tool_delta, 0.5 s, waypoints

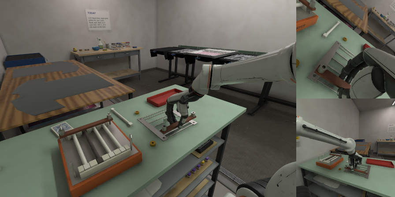R 129 418 615, 2 100 1, -57 1 82, 19, tips 22 46 176, 34 85 178, 9 86 178, -14 61 79, -31 59 72. Base. Camera 468, -1 42 91, 100 2 0

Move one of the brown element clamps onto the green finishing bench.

R502500501500500500486t503518495i497489497m499492497r500500500l501500501 B500500500
